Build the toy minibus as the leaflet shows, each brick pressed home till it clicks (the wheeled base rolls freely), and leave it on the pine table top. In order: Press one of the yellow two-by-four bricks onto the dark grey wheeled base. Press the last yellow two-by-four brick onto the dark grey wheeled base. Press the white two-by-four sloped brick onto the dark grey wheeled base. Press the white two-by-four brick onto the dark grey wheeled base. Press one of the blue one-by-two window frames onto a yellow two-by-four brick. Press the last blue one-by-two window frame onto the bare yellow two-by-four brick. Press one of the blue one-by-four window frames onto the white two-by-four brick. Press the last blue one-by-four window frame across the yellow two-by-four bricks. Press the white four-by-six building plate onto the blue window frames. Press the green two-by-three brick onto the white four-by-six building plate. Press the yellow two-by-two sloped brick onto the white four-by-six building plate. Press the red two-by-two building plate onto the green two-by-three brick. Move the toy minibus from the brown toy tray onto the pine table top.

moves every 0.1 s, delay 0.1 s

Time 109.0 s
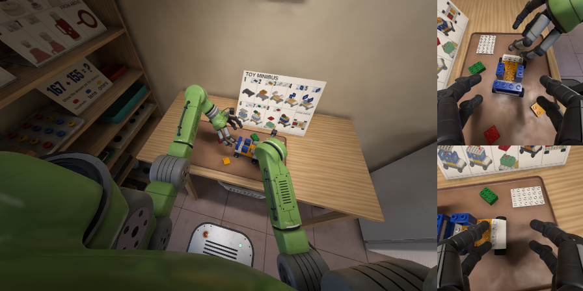C556 R548649343523580555593500462060t518462647i518538646m482538647r482462646e544617234 L512639359567573484476501403088t518552647i518449647m482448646r482552646e457607296 E515556

R463471510502486499500t500497500i500503500m500503500r500497500 L457483504500481502500
R457469511501484500500t500492500i500508500m500509500r500492500 L458492504500481502500
R456471512501484500500t500492500i500508500m500508500 L458497504499481502500
R456479512501484500500 L457500503499481502500
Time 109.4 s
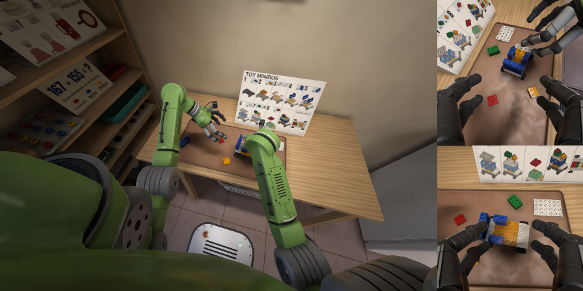C556 R532638348512579560598499481070t518457647i518543647m482543647r482457646e543615239 L495633362567574503503500400088t518552647i518449647m482448646r482552646e451606287 E515556

R456487511502483500500 L457500503500481502500
R456494511502483501500 L458500503500481502500
R456498511502483501500 L458499504499481502500
R457499511502483501500 L459499504499481502500
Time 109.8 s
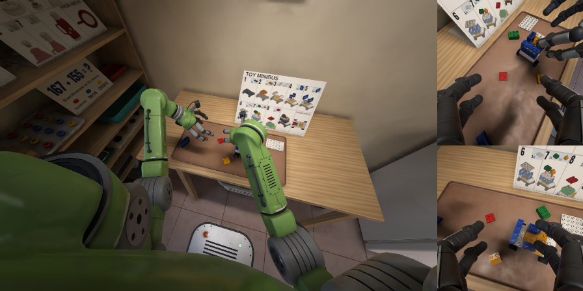C556 R514633353498578563600499504076t518454647i518546646m482546647r482454646e540613245 L477633364562576520531500405088t518552647i518449647m482448646r482552646e447608279 E515556

R457500511502483501500 L458500504499480502500
R457500511502483501500 L458500503499480502500
R457500511502483501500 L458500504499481502500
R457499511502483501500 L457499505499481502500
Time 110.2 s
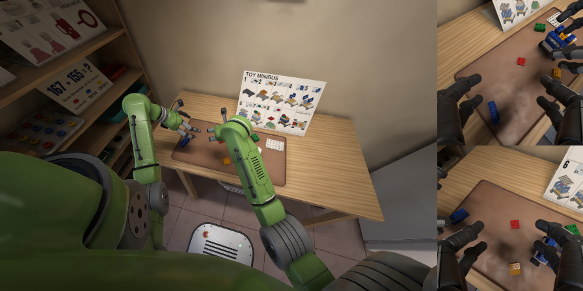C556 R495633358483576562596499527077t518454647i518546646m482546647r482454646e536612252 L459633366553578535556499417088t518552647i518449647m482448646r482552646e445610275 E515556

R457500511502484502500 L457499506499481502500
R457500511502484502500 L457499505499480502500
R457501511502483502500 L458500504499480502500
R458507511502483501500 L458500502499481502500
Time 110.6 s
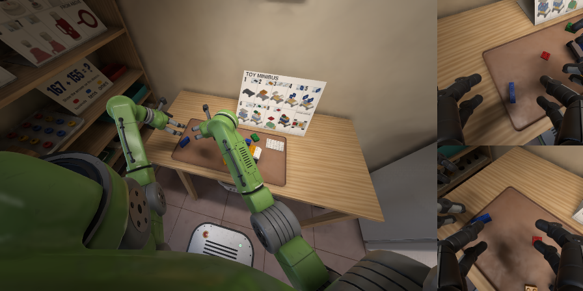C556 R477633363468575558587499549077t518454647i518546646m482546647r482454646e530611260 L440633369540579546576499435088t518552647i518449647m482448646r482552646e443610273 E515556

R458516511501483502500 L459499501499481502500
R458525511501483502500 L458499502499480502500
R459531511502484502500 L459499503499480501500
R463534510502485502500 L462499503498482501500
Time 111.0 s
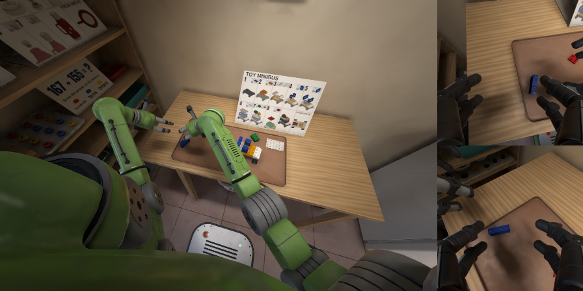C556 R458641368454574549573500568077t518454647i518546646m482546647r482454646e524609269 L422633371525581554591500459088t518552647i518449647m482448646r482552646e441610273 E515556

R468533508502487502500 L468499502498485501500
R477526505501491502500 L477499501499489501500
R487519503501495501500 L486499500500493501500
R495509501 L494498499
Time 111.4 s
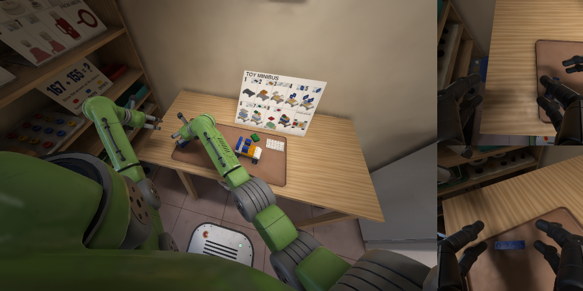C556 R446653370445572542561500579077t518454647i518546646m482546647r482454646e519610276 L410634372514582555597499477088t518552647i518449647m482448646r482552646e439610275 E515556

R500503499501499501500
hold
R502500499500500500500
hold
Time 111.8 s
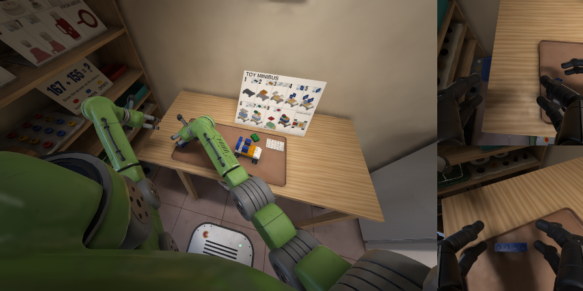C556 R445654371444572542560500580077t518454647i518546646m482546647r482454646e518610277 L409633372512582556598500478088t518552647i518449647m482448646r482552646e438610275 E515556

hold
hold
hold
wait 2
R501504499
